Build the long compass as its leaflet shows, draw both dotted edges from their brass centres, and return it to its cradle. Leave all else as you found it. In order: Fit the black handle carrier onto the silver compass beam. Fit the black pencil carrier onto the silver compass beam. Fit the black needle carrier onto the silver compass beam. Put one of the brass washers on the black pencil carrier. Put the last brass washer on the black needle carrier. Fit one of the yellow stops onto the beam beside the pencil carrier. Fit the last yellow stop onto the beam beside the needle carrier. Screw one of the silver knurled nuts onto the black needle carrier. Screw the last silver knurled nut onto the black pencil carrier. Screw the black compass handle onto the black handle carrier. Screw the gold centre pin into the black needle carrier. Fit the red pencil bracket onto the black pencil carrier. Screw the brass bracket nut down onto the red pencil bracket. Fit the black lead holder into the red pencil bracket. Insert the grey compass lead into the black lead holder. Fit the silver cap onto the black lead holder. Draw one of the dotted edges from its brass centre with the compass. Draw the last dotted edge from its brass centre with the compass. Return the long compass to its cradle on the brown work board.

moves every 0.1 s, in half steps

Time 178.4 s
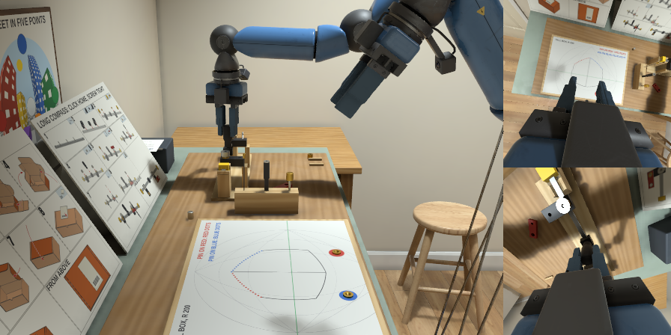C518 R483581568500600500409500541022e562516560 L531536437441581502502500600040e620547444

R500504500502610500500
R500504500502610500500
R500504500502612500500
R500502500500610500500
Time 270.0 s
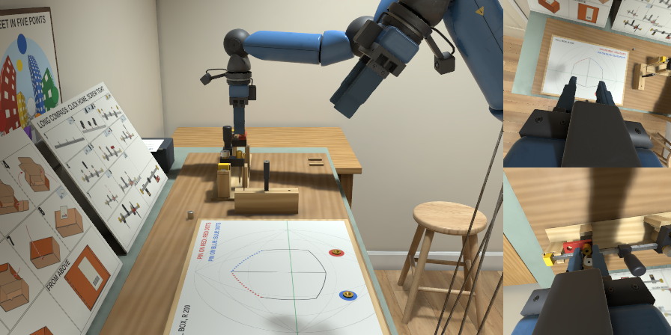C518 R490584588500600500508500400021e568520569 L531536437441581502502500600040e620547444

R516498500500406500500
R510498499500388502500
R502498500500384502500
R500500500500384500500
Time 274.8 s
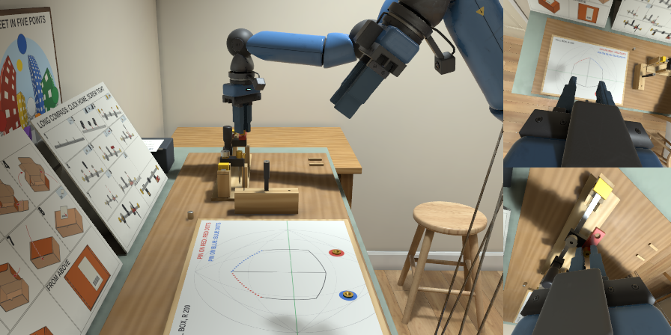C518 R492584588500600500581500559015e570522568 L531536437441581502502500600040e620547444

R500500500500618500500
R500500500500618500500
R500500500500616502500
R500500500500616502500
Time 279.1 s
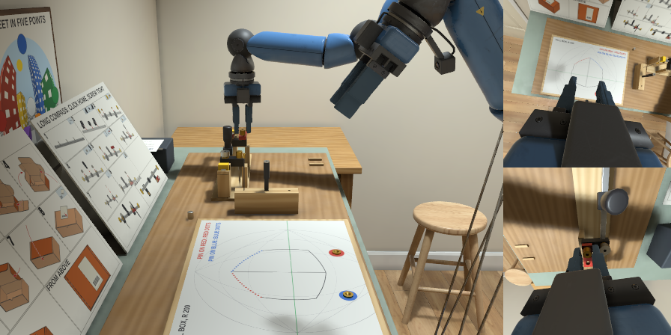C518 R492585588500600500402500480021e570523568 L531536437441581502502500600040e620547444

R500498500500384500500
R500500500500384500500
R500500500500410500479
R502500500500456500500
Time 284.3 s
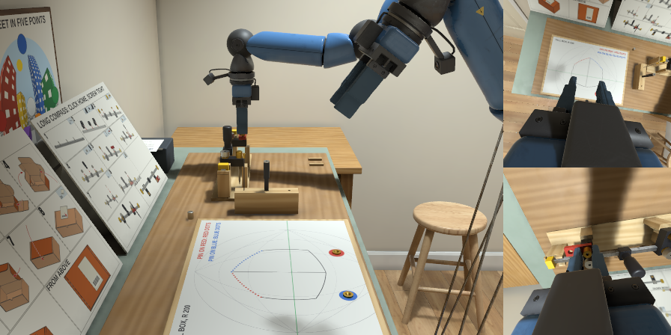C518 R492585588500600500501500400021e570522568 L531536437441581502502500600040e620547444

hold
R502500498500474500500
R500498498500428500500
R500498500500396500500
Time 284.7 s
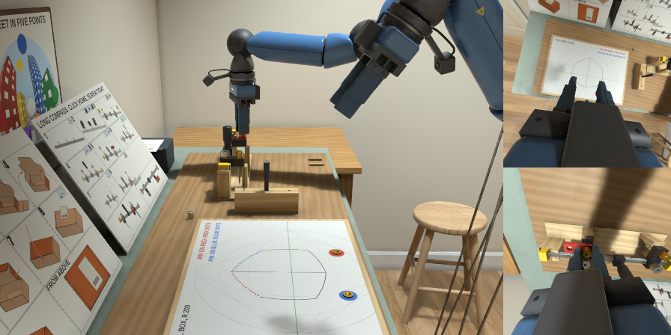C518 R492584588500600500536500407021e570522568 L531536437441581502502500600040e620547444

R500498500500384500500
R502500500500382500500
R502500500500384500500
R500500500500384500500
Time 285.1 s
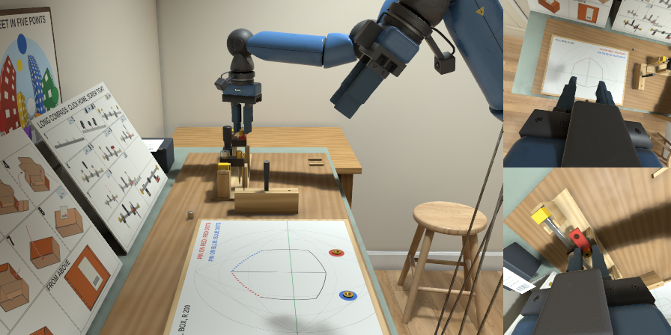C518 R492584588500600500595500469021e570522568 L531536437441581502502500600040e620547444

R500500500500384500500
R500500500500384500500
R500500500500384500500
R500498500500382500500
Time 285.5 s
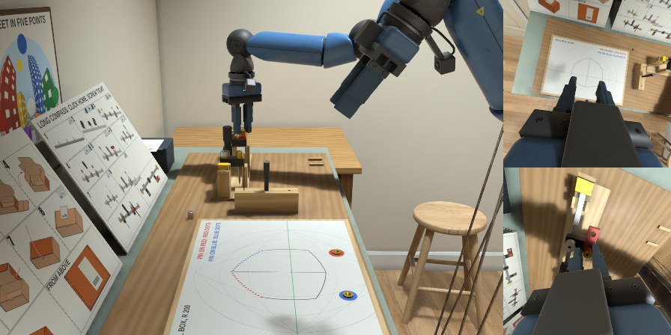C518 R492585588500600500584500554021e570522568 L531536437441581502502500600040e620547444

R500498500500382500500
R502500500500384500500
R502500500500384500500
R500498500500384500500
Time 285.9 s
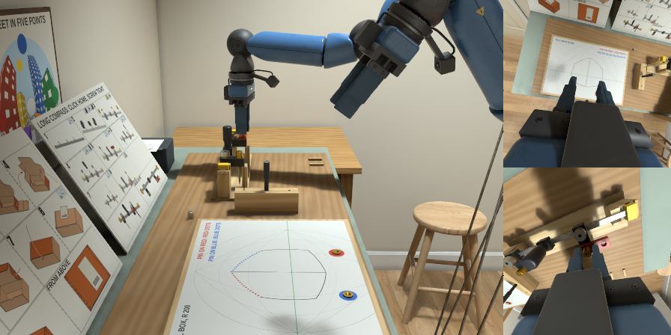C518 R492584588500600500511500599021e570522568 L531536437441581502502500600040e620547444

R500498500500384500500
R500500500500384500500
R500500500500384500500
R500500500500382500500
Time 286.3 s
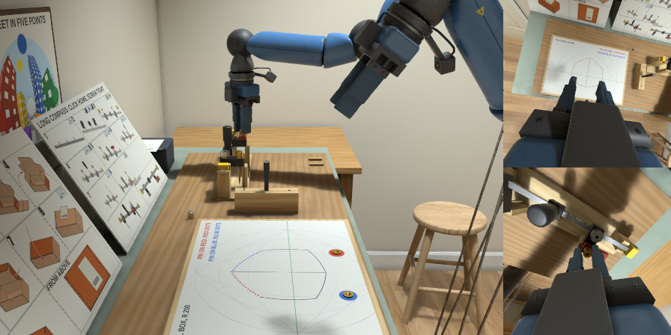C518 R492584588500600500430500571021e570522568 L531536437441581502502500600040e620547444

R500500500502382500500
R500498500502384500500
R502498500500384500500
R502500500500384500500
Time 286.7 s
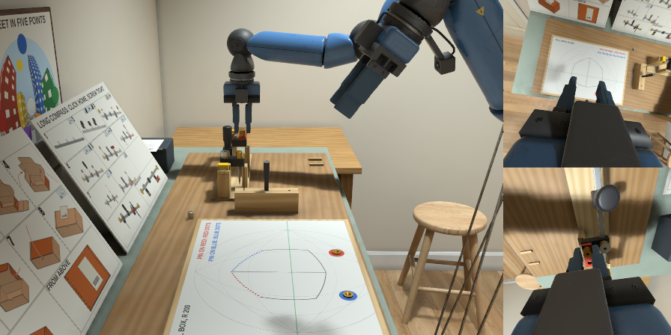C518 R492584588500600500400500491021e570523568 L531536437441581502502500600040e620547444

R500500500500384500500
R500498500500384500500
R500498500500382500500
R500500500500410500479
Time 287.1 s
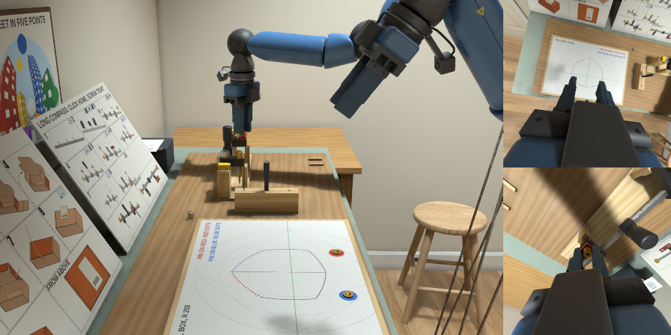C518 R492584588500600500442500418021e570523568 L531536437441581502502500600040e620547444

R500500500500458500500
hold
R500500498500498500500
hold
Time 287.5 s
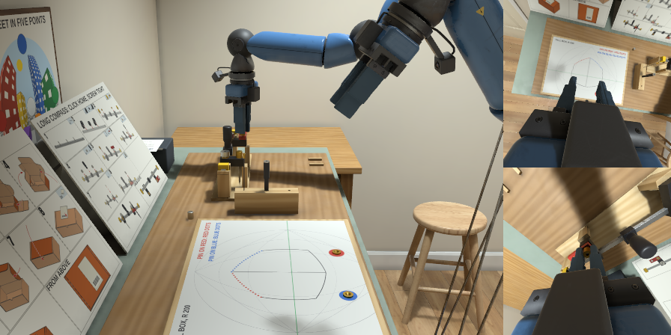C518 R492584588500600500452500413014e570523568 L531536437441581502502500600040e620547444

hold
R500500500500528500500
R500500500500574500500
R500500500500606500500
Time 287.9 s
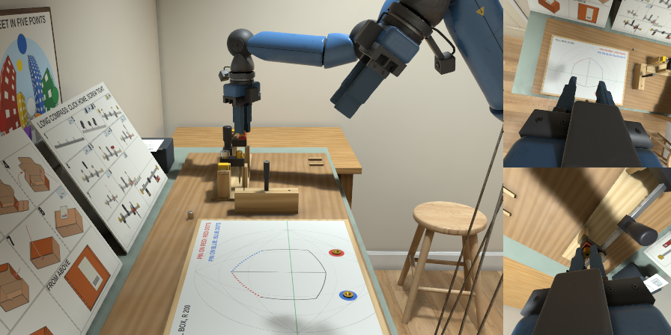C518 R492584588500600500423500436014e570522568 L531536437441581502502500600040e620547444

R500500500500616500500
R500500500500616500500
R500500500500616500500
R500500500500616500500
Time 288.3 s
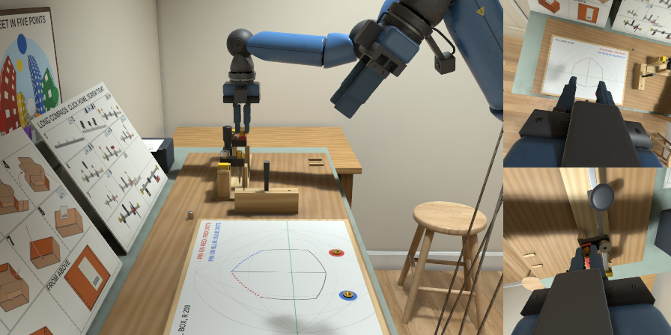C518 R492584588500600500402500519014e570522568 L531536437441581502502500600040e620547444

R502500500500616500500
R502500500500616500500
R500500500500616500500
R500500500500618500500
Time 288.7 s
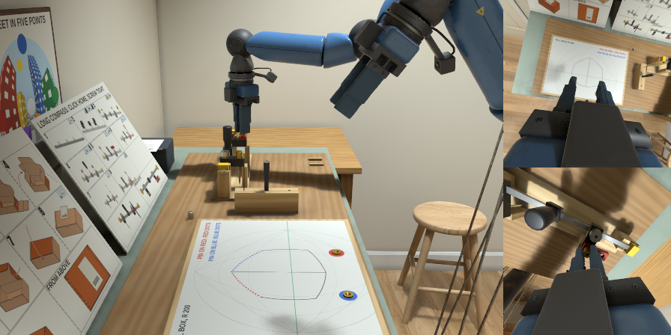C518 R492585588501600500453500588014e569522568 L531536437441581502502500600040e620547444

R500500500500618500500
R500500500500616500500
R500500500500616500500
R500500500500616502500
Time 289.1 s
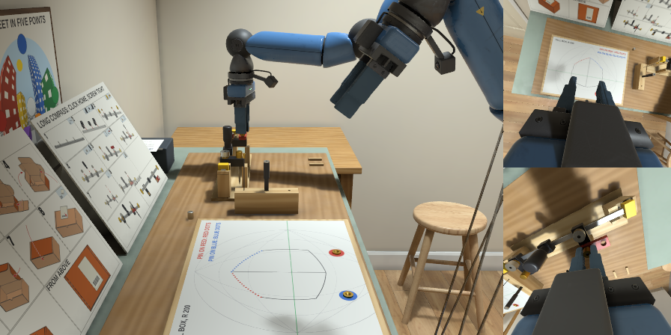C518 R492585588501600500539500592014e569522568 L531536437441581502502500600040e620547444

R500500500500616502500
R500500500500616500500
R500500500500616500500
R500500498500618500500
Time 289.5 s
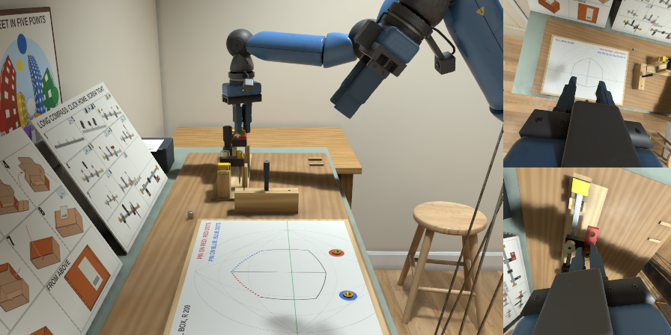C518 R492585588501600500596500528014e569522568 L531536437441581502502500600040e620547444

R500500498500618500500
R500500500500616500500
R500500500500616500500
R500500500500616500500
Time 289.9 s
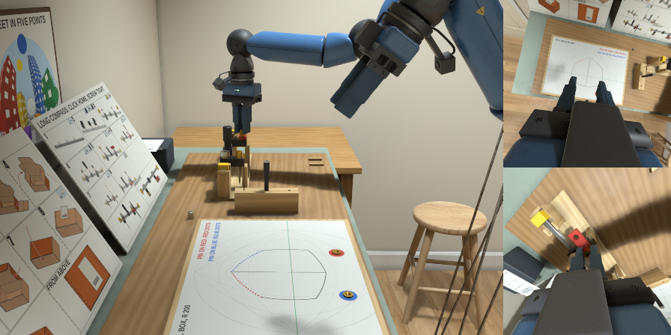C518 R492585588500600499582499443014e569522568 L531536437441581502502500600040e620547444

R500500500500616500500
R500500500500616500500
R500500500502618500500
R500500500500590500500
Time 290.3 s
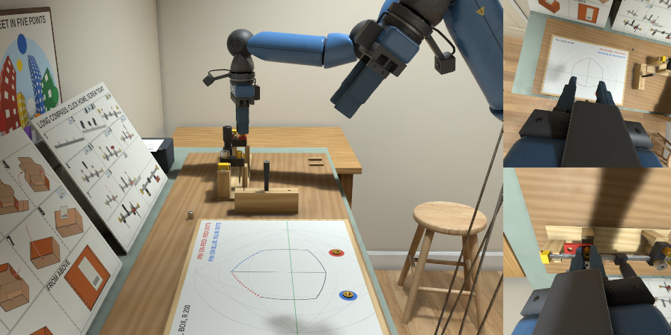C518 R492585588500600500511500401014e570522568 L531536437441581502502500600040e620547444

R500500500500542500500
hold
R500500500500502500500
hold
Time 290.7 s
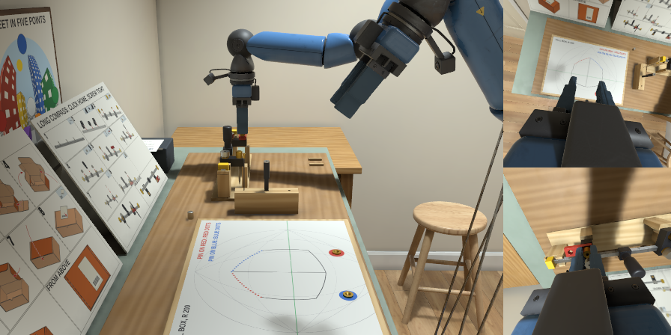C518 R492585588500600500500500400014e570522568 L531536437441581502502500600040e620547444

hold
hold
hold
R500502500
hold
hold
R500502500500500500510
R500502500500500500507
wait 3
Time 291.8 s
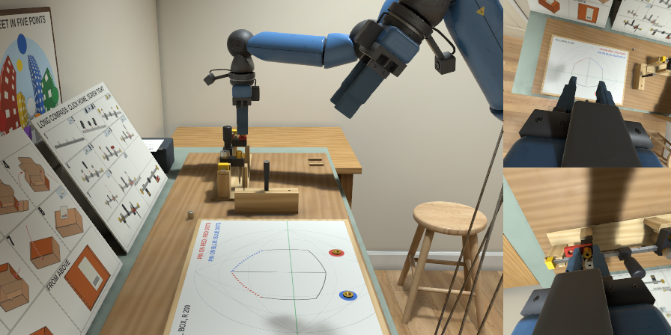C518 R492585588500600500500500400023e570522568 L531536437441581502502500600040e620547444

hold
R500498500500474500500
R500498500500430500500
R500498500500400500500
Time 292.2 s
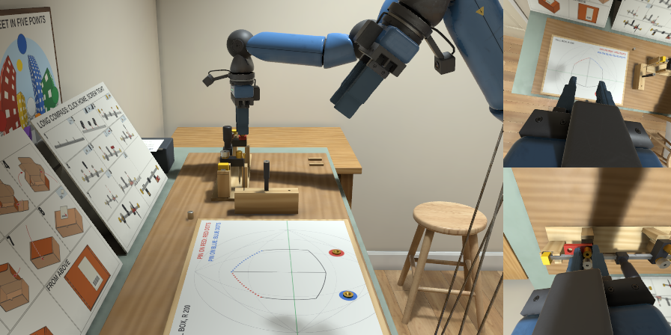C518 R492585588500600500525500403021e570522568 L531536437441581502502500600040e620547444

R500498500500390500500
R500500500500388500500
R500500500500388500500
R502498500500390500500
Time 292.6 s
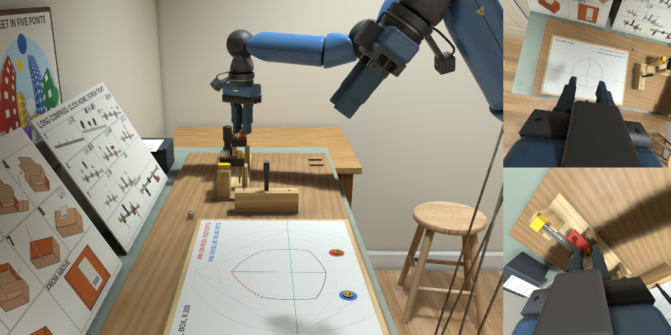C518 R492585588500600500589500454021e570522568 L531536437441581502502500600040e620547444

R502498500500390500500
R502500500500390500500
R500500500500388500500
R500500500500388500500
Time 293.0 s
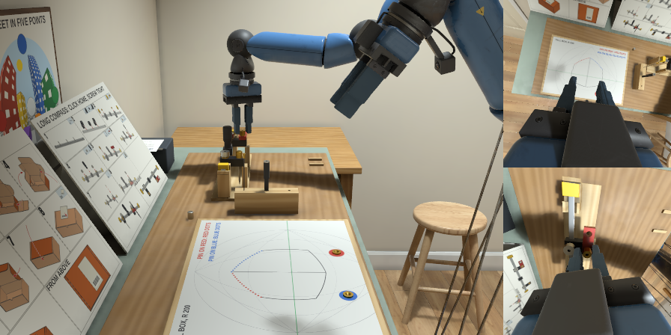C518 R492585588500600500593500536021e570522568 L531536437441581502502500600040e620547444

R500500500500390500500
R500500500500390500500
R500498500500388500500
R500498500500388498500
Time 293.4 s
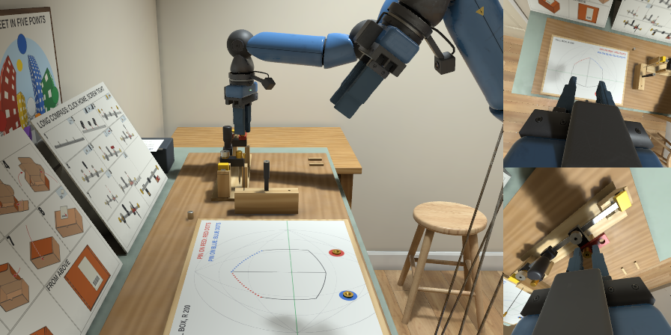C518 R492585588500600500535500594021e570522568 L531536437441581502502500600040e620547444

R500500500500388498500
R500500500500414500479
R500500500500460500500
hold
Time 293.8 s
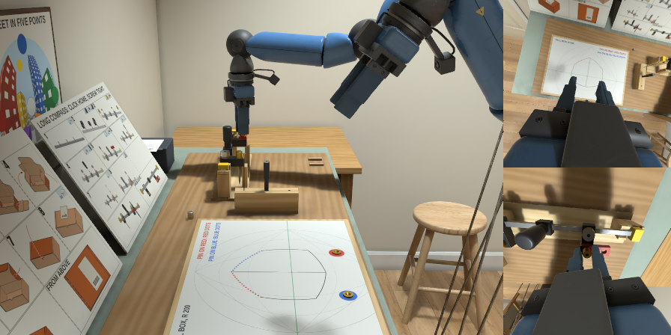C518 R492585588501600500476500597021e569522568 L531536437441581502502500600040e620547444

hold
hold
R502498500
R502498500500524500500
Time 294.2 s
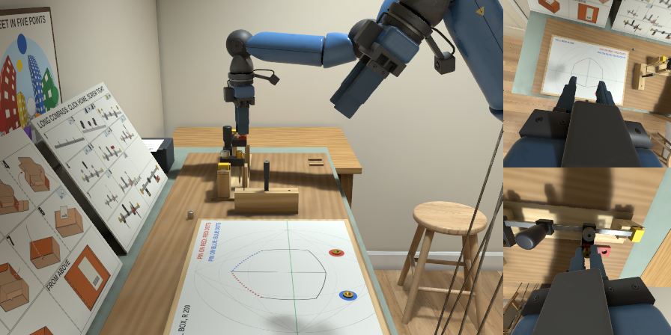C518 R492585588501600500476500597015e569522568 L531536437441581502502500600040e620547444

R500498500500570500500
R500498500500602500500
R500498498500610502500
R500498498500610502500
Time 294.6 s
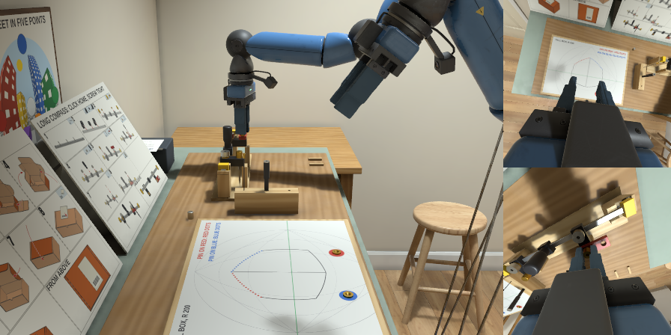C518 R492585588501600500541500591015e569522568 L531536437441581502502500600040e620547444

R500498500500610500500
R500498500500610500500
R500498500500610500500
R500498500500612502500
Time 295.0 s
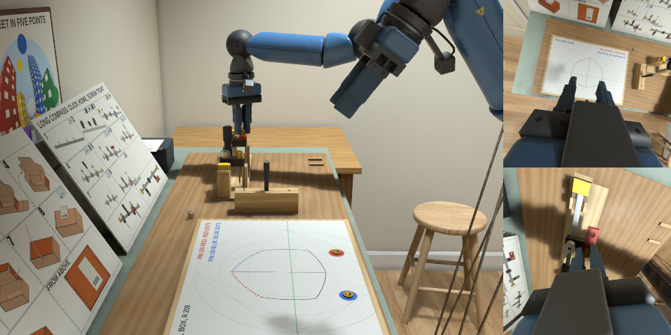C518 R492585588501600500595499530015e569522568 L531536437441581502502500600040e620547444

R500498500500612502500
R502498500500612500500
R502498500500612500500
R500500500500612500500
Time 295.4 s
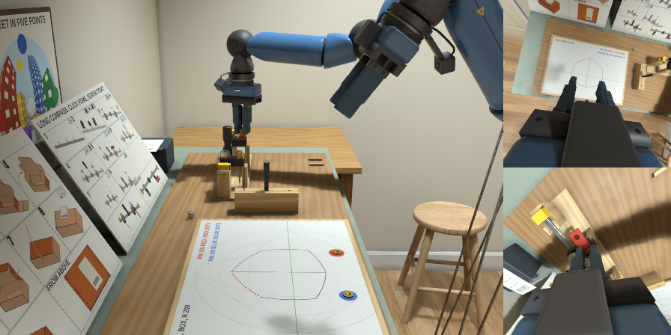C518 R492585588500600500586500449015e570522568 L531536437441581502502500600040e620547444

R500500500500612500500
R500500500500612502500
R500500500500612500500
R500500500500588500500
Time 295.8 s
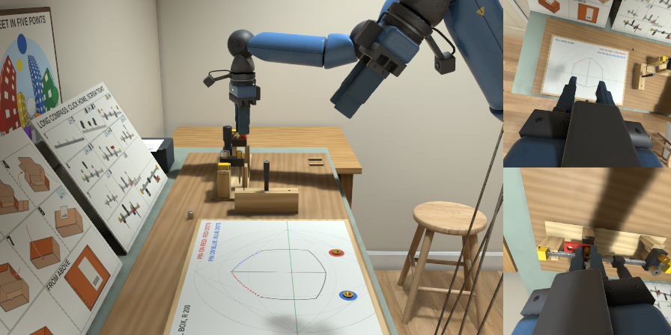C518 R492585588500600499520499402015e570523568 L531536437441581502502500600040e620547444

R500500500500544500500
hold
hold
R500500500500502500513
hold
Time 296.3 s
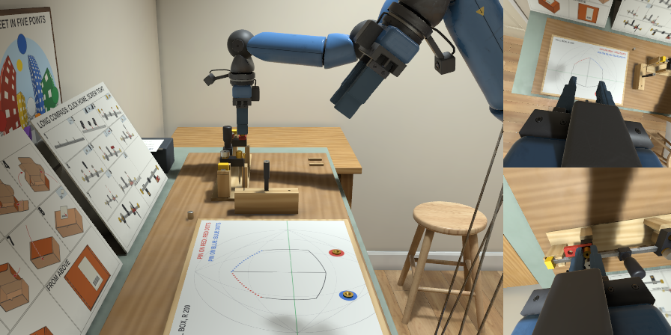C518 R492585588500600500501500400015e570523568 L531536437441581502502500600040e620547444

hold
hold
R500498500
hold
hold
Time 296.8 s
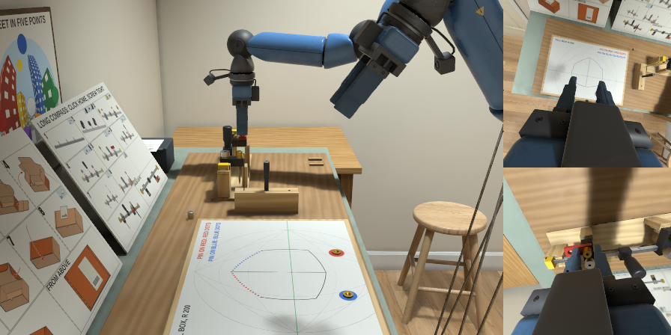C518 R492585588500600500500500400028e570523568 L531536437441581502502500600040e620547444

hold
R502484500
R503468496500498500500
R505462477500496500500
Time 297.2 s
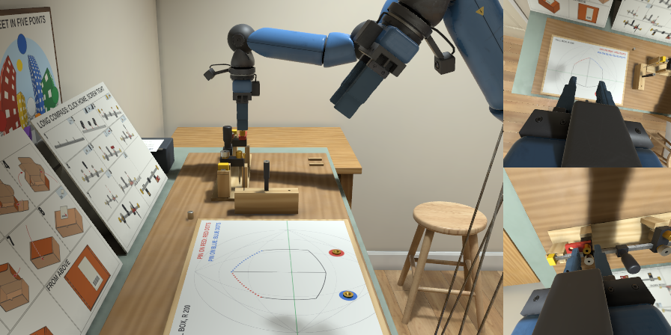C518 R493580587499600500501500400028e570523568 L531536437441581502502500600040e620547444

R509462453500492500500
R515472421500484500500
R521482394500480498500
R524488382500478498500
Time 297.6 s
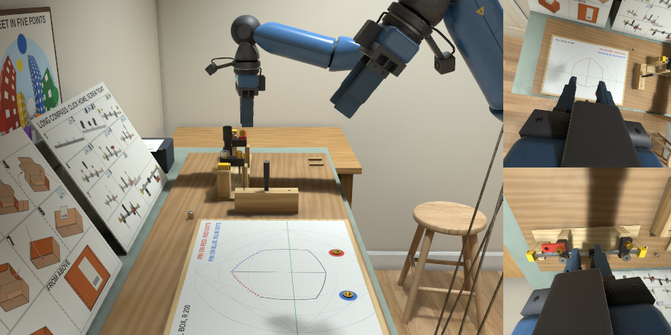C518 R496575568500600500513500401028e574527560 L531536437441581501502500600040e620547444

R523488380500476500500
R525488380500476500500
R525488380498478500500
R523488380498478500500
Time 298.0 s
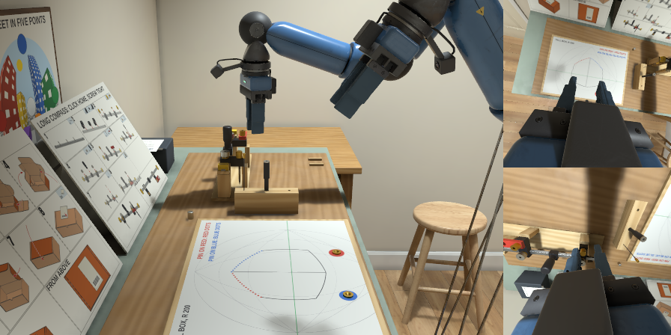C518 R501572541499600500531500405028e579531549 L531536437441581501502500600040e620547444

R522488382500478500500
R521488392500478500500
R519492406498482498500
R514504429498486498500
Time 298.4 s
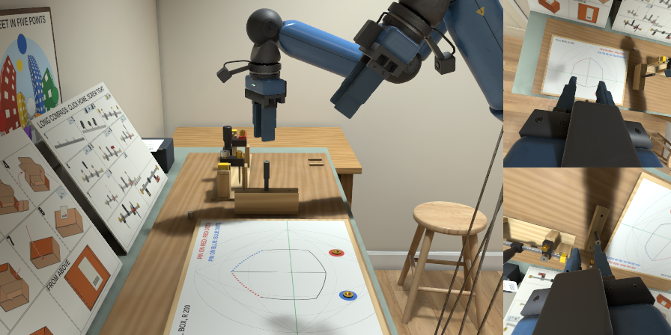C518 R506570519500600500545500411028e581532540 L531536437441581502502500600040e620547444

R509518453500490500500
R505524478
R501522494
R500514500
